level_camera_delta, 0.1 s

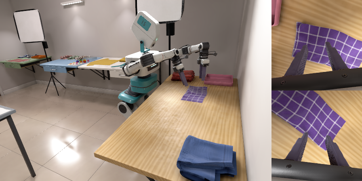R 354 485 1243, 32 93 -18, -2 -18 -98, 50. L 514 475 1323, -1 100 0, -4 0 -100, 50. Base. Camera 1369, -3 38 92, 100 8 0

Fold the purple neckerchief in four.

R510508514505515495500 L497510480500515499500 B500500500
